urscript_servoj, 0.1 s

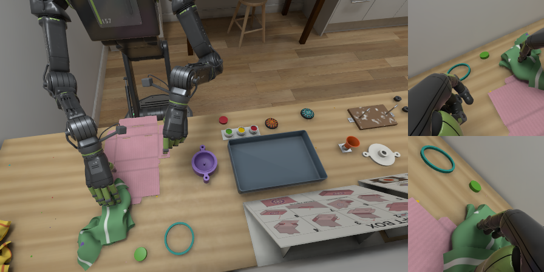R joints 49 6 -37 66 16 -66 23, 660 -62 53, 8 1 -100, 98 18 8, 96, tips 15 -12 123, 21 106 124, 4 106 125, -12 107 121, -28 104 102. L joints 36 23 -23 102 34 -79 34, 563 123 134, 5 -35 -93, -100 5 -8, 36, tips 15 -12 112, 16 -82 113, 6 -44 74, -10 -40 66, -21 -39 60. Torso joints 370. Base. Camera 920 207 749, -51 7 -86, 14 99 0
servoj([0.8601, 0.0984, -0.6417, 1.1483, 0.2758, -1.1433, 0.3935]) # right
rq_move(0) # right
set_thumb([0.015, -0.012, 0.123]) # right
set_index([0.021, 0.106, 0.124]) # right
set_middle([0.004, 0.106, 0.125]) # right
set_ring([-0.012, 0.107, 0.121]) # right
set_little([-0.028, 0.104, 0.102]) # right
servoj([0.6328, 0.3941, -0.4075, 1.7878, 0.6018, -1.3842, 0.6004]) # left
rq_move(159) # left
set_thumb([0.015, -0.012, 0.112]) # left
set_index([0.016, -0.082, 0.113]) # left
set_middle([0.006, -0.044, 0.074]) # left
set_ring([-0.010, -0.040, 0.066]) # left
set_little([-0.021, -0.039, 0.060]) # left
set_torso([0.370])
set_base([0.000, 0.000, 0.0000])

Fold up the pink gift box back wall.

servoj([0.8586, 0.0823, -0.6443, 1.0804, 0.2764, -1.0948, 0.3833]) # right
set_thumb([0.016, -0.012, 0.123]) # right
set_index([0.021, 0.105, 0.124]) # right
set_middle([0.004, 0.107, 0.125]) # right
set_little([-0.028, 0.104, 0.103]) # right
servoj([0.6323, 0.3944, -0.4072, 1.7890, 0.6021, -1.3843, 0.6005]) # left
rq_move(158) # left
set_thumb([0.015, -0.011, 0.112]) # left
set_base([0.000, 0.000, -0.0003])
